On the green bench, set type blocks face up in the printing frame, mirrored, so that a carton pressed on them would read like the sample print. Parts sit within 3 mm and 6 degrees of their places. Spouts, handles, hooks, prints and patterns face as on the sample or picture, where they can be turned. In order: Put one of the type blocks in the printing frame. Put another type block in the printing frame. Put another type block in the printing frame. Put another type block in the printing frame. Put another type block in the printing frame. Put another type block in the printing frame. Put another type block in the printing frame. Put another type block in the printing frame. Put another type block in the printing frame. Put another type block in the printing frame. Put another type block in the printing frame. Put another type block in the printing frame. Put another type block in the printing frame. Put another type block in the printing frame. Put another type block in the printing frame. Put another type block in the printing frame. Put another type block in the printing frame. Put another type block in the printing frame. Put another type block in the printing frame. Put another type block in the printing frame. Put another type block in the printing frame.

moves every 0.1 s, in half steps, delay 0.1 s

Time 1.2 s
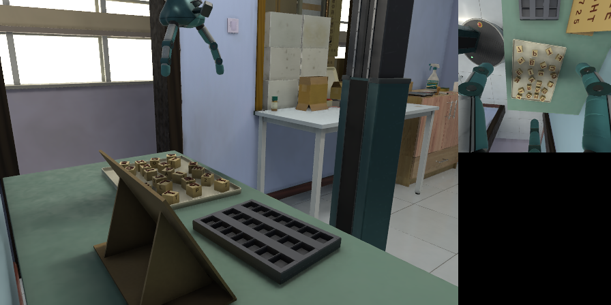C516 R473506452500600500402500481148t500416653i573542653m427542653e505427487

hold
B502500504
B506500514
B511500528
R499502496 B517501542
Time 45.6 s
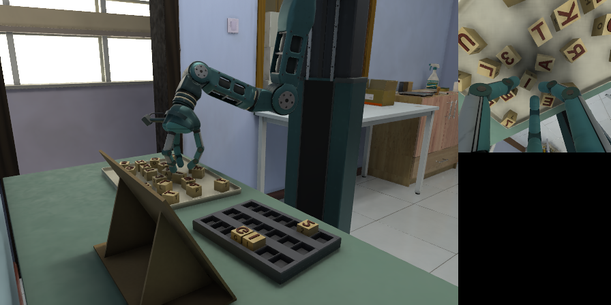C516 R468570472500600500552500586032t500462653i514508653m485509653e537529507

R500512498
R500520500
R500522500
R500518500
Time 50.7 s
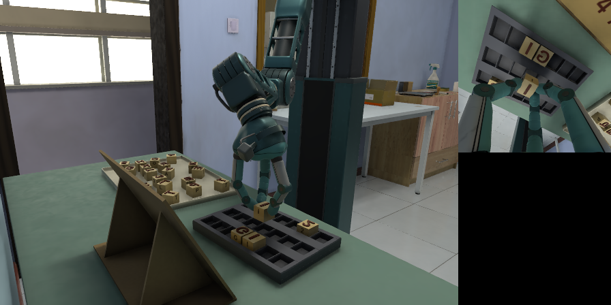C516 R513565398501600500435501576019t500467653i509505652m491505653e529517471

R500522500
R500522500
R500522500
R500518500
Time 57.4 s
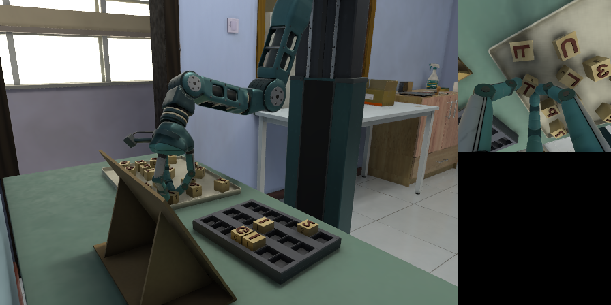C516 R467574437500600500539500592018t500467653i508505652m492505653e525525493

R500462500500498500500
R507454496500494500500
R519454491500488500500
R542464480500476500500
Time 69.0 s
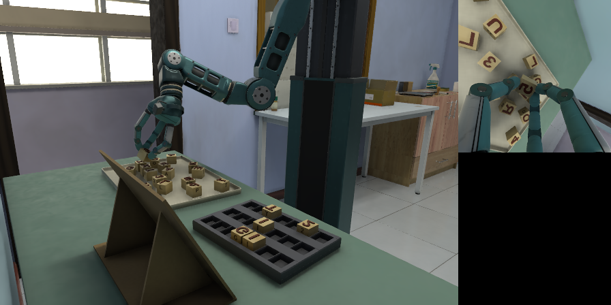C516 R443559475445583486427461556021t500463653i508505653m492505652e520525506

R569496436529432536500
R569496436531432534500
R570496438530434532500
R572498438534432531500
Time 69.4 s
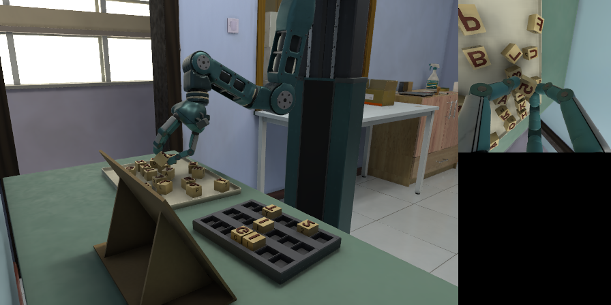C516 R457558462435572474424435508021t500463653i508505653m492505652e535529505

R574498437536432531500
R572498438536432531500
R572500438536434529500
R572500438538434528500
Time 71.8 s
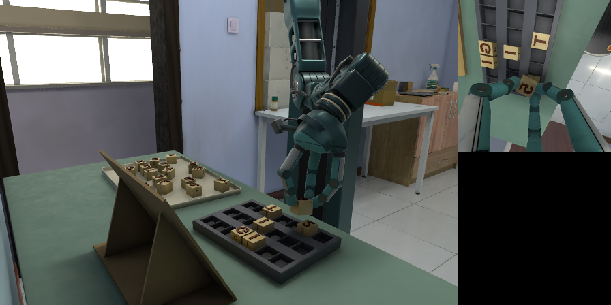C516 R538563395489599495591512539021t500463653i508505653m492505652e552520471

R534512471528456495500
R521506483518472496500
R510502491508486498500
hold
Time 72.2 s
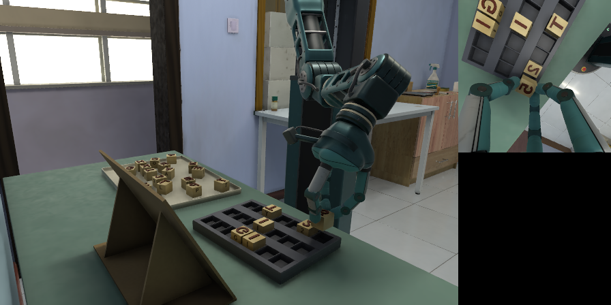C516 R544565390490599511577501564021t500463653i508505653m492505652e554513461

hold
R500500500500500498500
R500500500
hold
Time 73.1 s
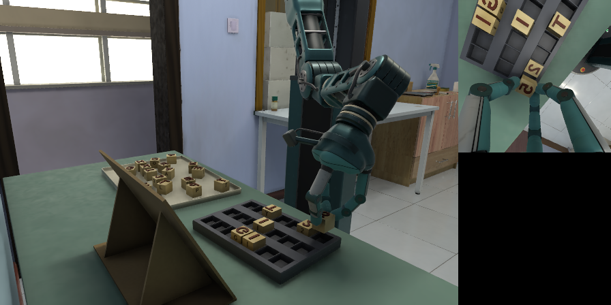C516 R544566390490599511576500565021t500463653i508505653m492505652e554513460

R500522502
R500520502
R500518500
R500514498
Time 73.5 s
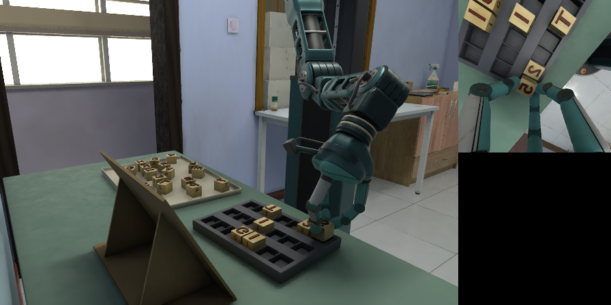C516 R544570390490599511576501566021t500463653i508505653m492505652e554513460

R500510500
hold
R500502500
hold
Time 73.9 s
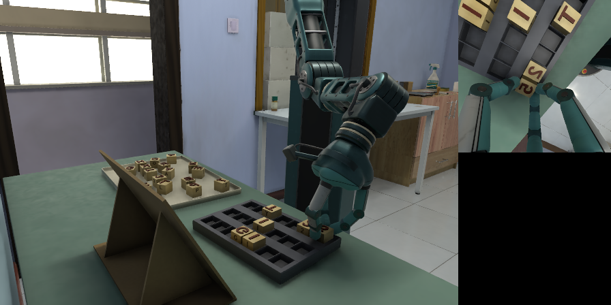C516 R544572390490599511576501566021t500463653i508505653m492505652e554513460

hold
hold
Rt500490500i506504500m494504500
Rt500485500
Rt500484499m494504500
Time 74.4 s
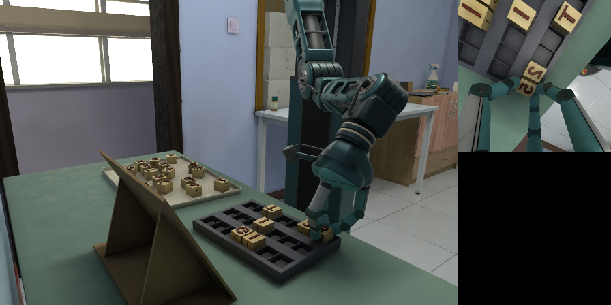C516 R544573389490599511575501566022t500462653i508505653m491505652e554513460

Rt500492499i505503500m495503500
Rt500504500i502501500m499501500
Rt500509501i500500499
Ri499499500m501499501
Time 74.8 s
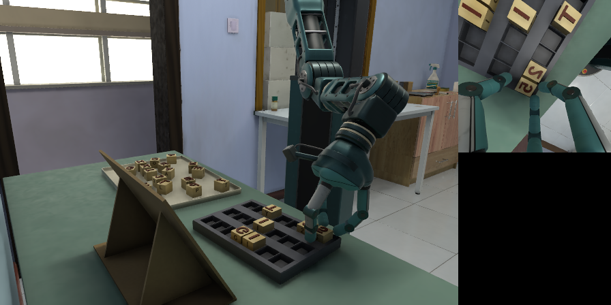C516 R544573389490599511575501566041t500449652i515509653m485509652e554513460

hold
hold
Rt500501500
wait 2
R500496500
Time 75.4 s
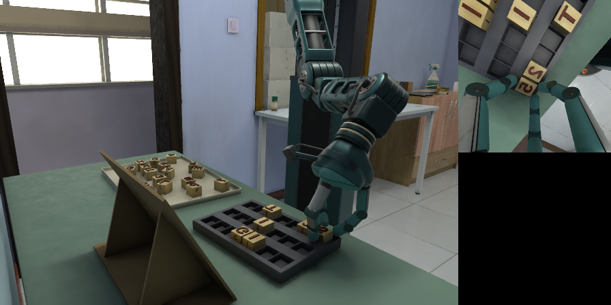C516 R544573389490599511575501566034t500457653i514508653m486508653e554513460

R498490500
R499480502
R496472507500502500500
R485472522500506500500
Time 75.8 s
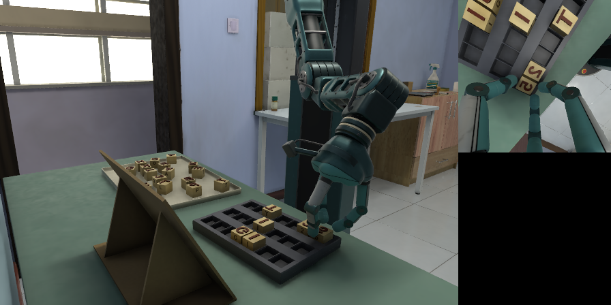C516 R544570390490599511576501565033t500457653i514508653m486508653e554513460

R471476542498512500500
R452486567496520501500
R439494589496528499500
R429500601496532499500
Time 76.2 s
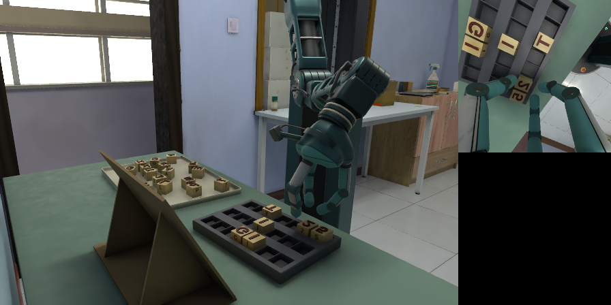C516 R537566400491599510582502557033t500457653i514508653m486508653e552518467

R425500606494532499500
R423500609494532499500
R425500608496532499500
R423500609496534501500
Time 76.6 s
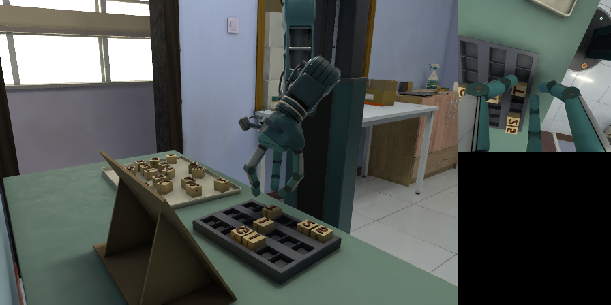C516 R522566421494600506593503537033t500457653i514508653m486508653e546526485

R423500609496534501500
R423500609496534499500
R425500608498532499500
R425504608498532499500
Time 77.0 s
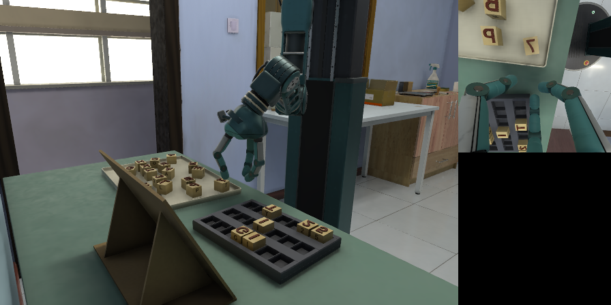C516 R506566444496600504599503513033t500457653i514508653m486508653e545529502

R425508606496532499500
R425514606496532499500
R427516601498532499500
R436516587498528499500
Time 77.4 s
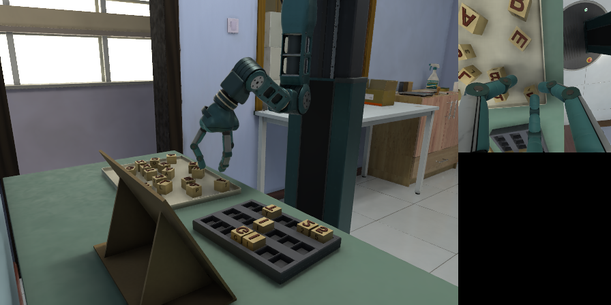C516 R491567466499600501600501491033t500457653i514508653m486508653e548530512

R450512567500520500500
R468508540500512500500
R484504520
R494500508500502502500
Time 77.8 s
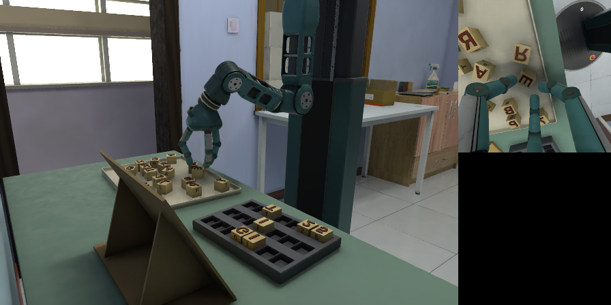C516 R482570478501600500597499477033t500457653i514508653m486508653e550530513

hold
hold
R500500498
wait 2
R500506500
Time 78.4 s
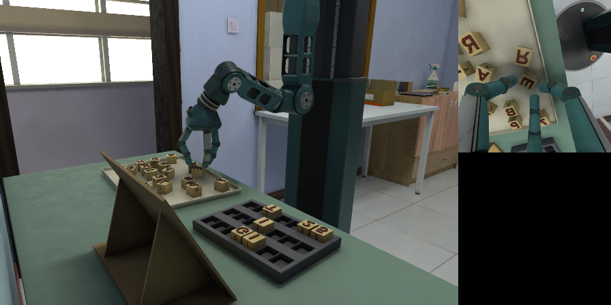C516 R482570478500600500597500477033t500457653i514508653m486508653e550530513

R500512500500502500500
R500520500
R500522498
R500518498
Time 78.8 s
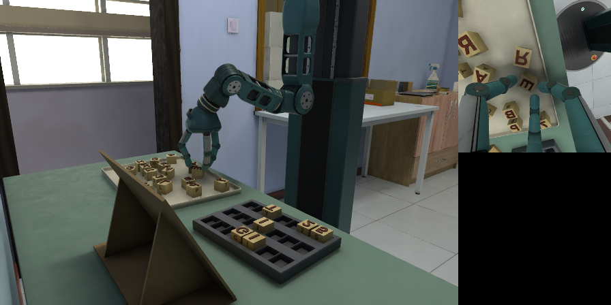C516 R482572478500600500597500476033t500457653i514508653m486508653e550530513

R500512500
hold
hold
hold
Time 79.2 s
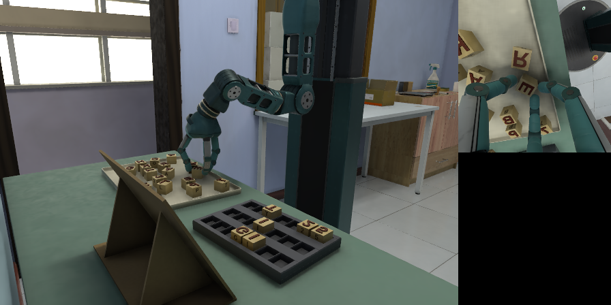C516 R482575478500600500597500476033t500457653i514508653m486508653e551530513

Rt500508500i495497500m505497500
hold
hold
Rt500505499i496498499m504498499
Rt500507498i495497499m505497498
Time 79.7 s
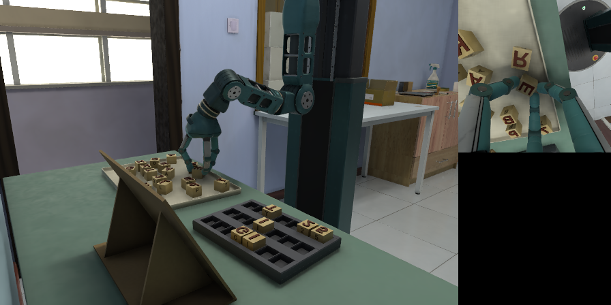C516 R482574478500600500597500476025t500462653i511506653m489506654e551530513

Rt500510497i494496498m507496497
Rt500512496i493496497m508496496
Rt500513495i493496495m508495495
Rt500515495
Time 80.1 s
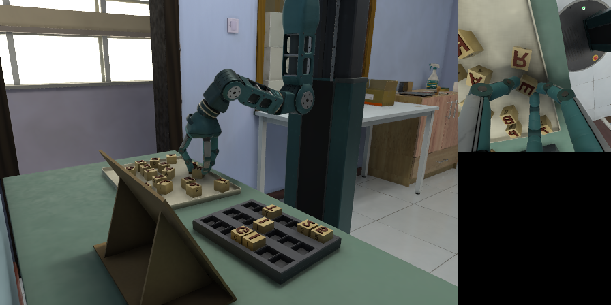C516 R482575478500600500597500476022t500463653i509505654m491505653e551530513

hold
hold
R500496500
R500490500
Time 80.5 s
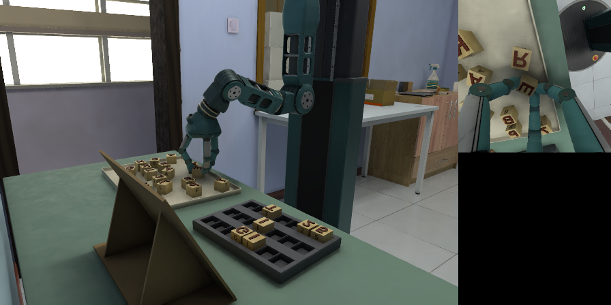C516 R482575478500600500597500476021t500463652i509505652m491505652e551530513

R500476500
R500462498
R502454491500498500500
R508456480502496500500
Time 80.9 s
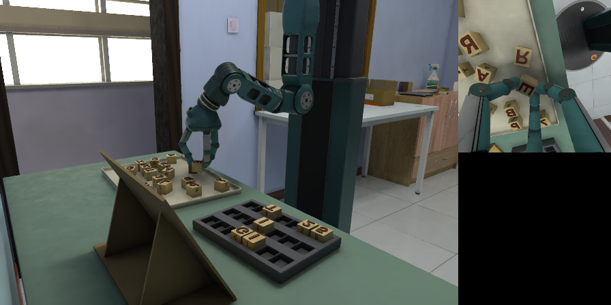C516 R482569478499600500597500476021t500463652i509505652m491505652e550530513

R518464455501488498500
R528474428500482498500
R537486403500476500500
R543496387500472500500
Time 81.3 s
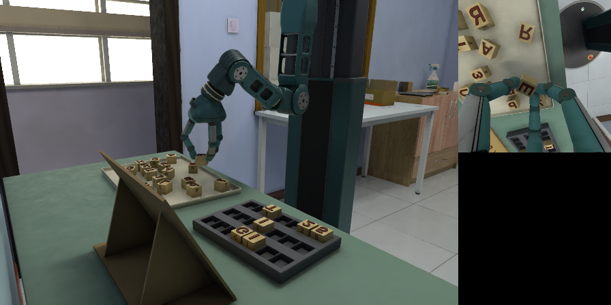C516 R486562467500600500599500485021t500463652i509505652m491505652e546530509

R547500378500468498500
R547502378500468498500
R547500376500468498500
R547500376500468498500
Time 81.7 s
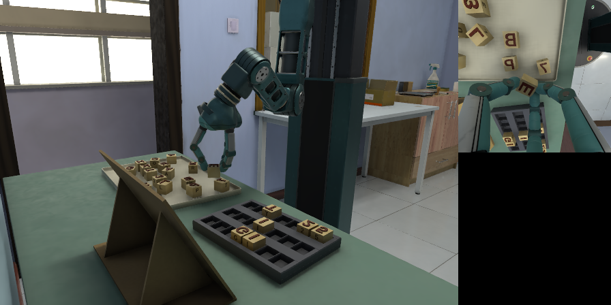C516 R495562443500600501600500508021t500463652i509505652m491505652e541529500

R547500376500470498500
R547500378500470500500
R547500376498468500500
R547500376498468499500
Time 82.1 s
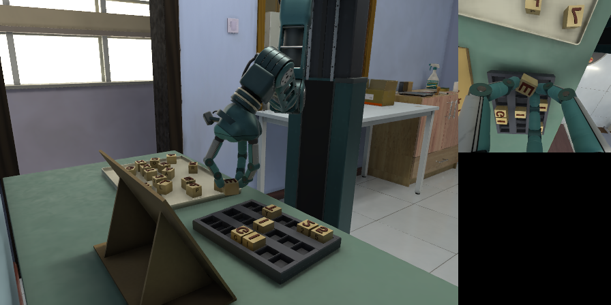C516 R505562417500600502596500529021t500463652i509505652m491505652e539525484

R547502376500468498500
R547502378500468498500
R546508380498470499500
R543512385498472499500
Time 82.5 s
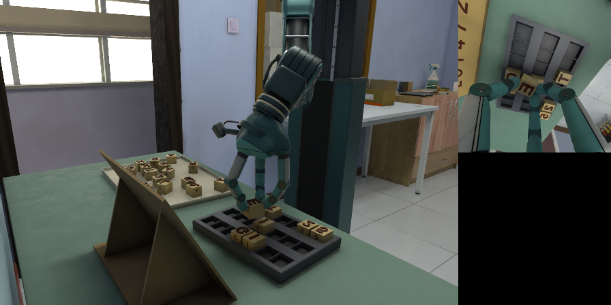C516 R515563392500600503587498550021t500463652i509505652m491505652e540517466

R536512401498474499500
R529508423498480500500
R516506453498488500500
R507502476498494500500
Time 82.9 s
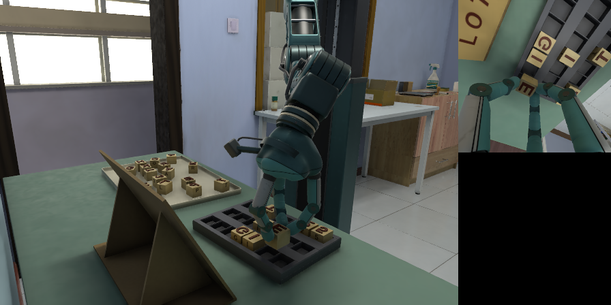C516 R522565373500600503577498564021t500463652i509505652m491505652e542504450

R500500492
hold
hold
hold
R500506502496500499500
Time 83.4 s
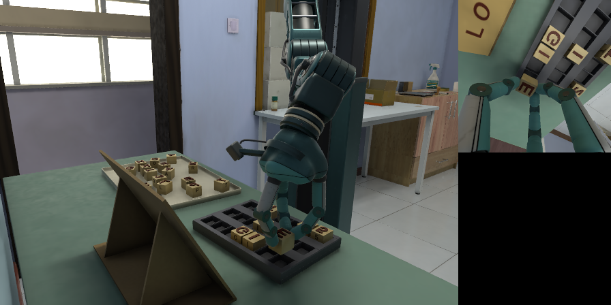C516 R523565371500600502576499565021t500463652i509505652m491505652e542501447

R500512502
R499518502496500499500
R498522500496500499500
R500524502
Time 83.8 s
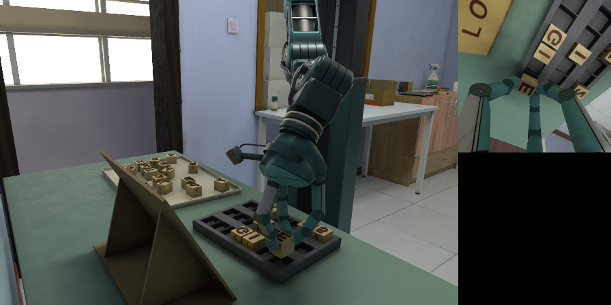C516 R523567371501600500576500565021t500463652i509505652m491505652e542503448

R500520500
R500516500
R500514500
R500510500
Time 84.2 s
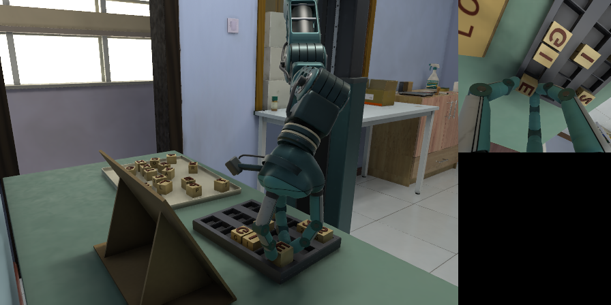C516 R523571372501600498576500565021t500463652i509505652m491505652e542503449

hold
R500502500
hold
hold
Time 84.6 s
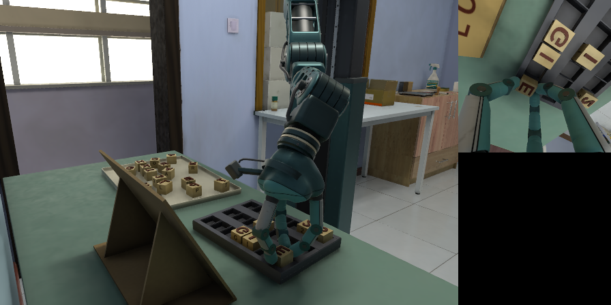C516 R523573371501600498576500565021t500463652i509505652m491505652e542503448

R500500500
Rt500493500i506504500m494504500
Rt500488500
Rt500484499
Rt500490499i505503500m494503500
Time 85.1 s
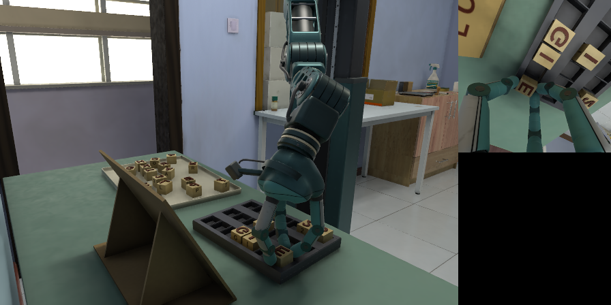C516 R523573372501600498576500565029t500459652i512507652m488507652e542503448

Rt500501500i501501500m499501500
Rt500507500
Rt500508501i498499501m502499501
hold
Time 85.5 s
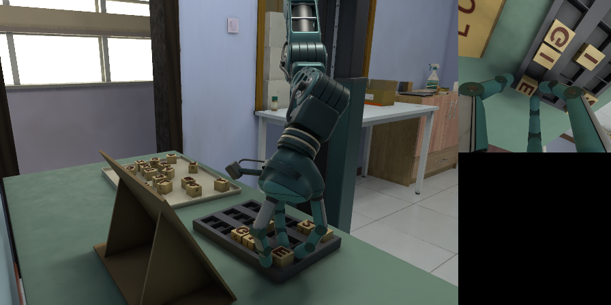C516 R523573371501600498576500565039t500453652i515509652m485509652e542503448

Rm501499500
hold
hold
R500496500
R500490500
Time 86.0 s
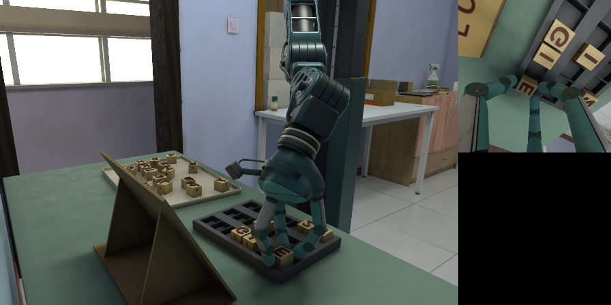C516 R523573371501600498576500565033t500457653i514508653m486508652e542503448

R499480502
R495472505500504500500
R481472517500512500500
R467476533502522500500
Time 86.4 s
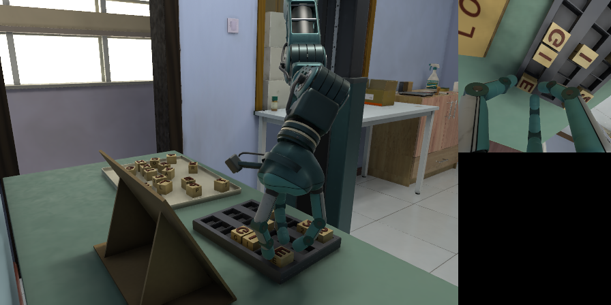C516 R522569372501600498577500564033t500457653i514508653m486508652e542504450

R445488554502536500500
R428494569502546500500
R417500581502554500500
R412500587502558500500
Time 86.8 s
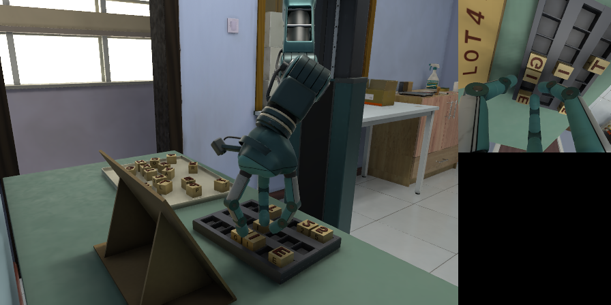C516 R512566382501600499589500545033t500457653i514508653m486508652e538509456

R410500589502560500500
R410500587502560501500
R409500585502558501500
R412500587502558500500
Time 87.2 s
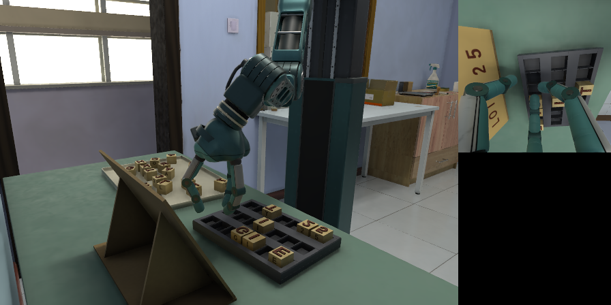C516 R494566399501600499600499505033t500457653i514508653m486508652e532514463

R412500587502558500500
R410500587502560500500
R410502587502560501500
R412506587502558501500
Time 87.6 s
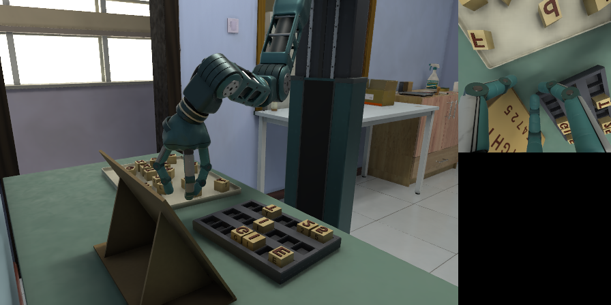C516 R476566417501600499593499464033t500457653i514508653m486508652e524515469

R413512584502556500500
R417516581502554500500
R428514570502548501500
R445510554502538501500
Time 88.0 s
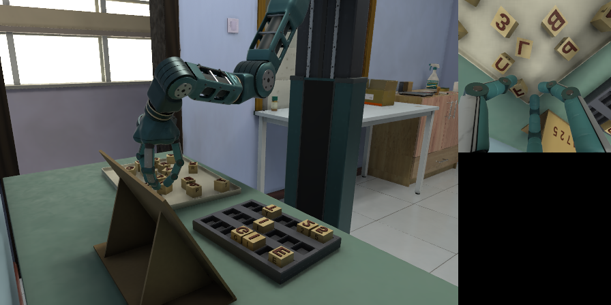C516 R458568435501600499571499430033t500457653i514508653m486508652e513512472

R465504533500524502500
R483502516500512500500
R495500505
hold
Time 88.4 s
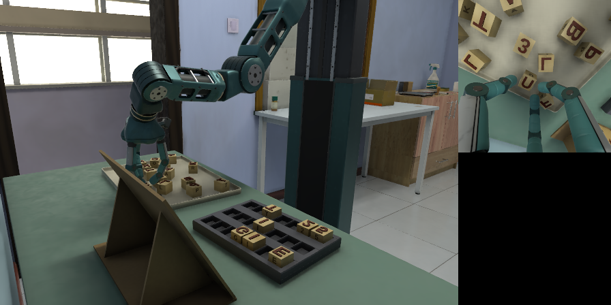C516 R449570443500600500556500417033t500457653i514508653m486508652e507510473

hold
R500506500
R500512500
R502520500
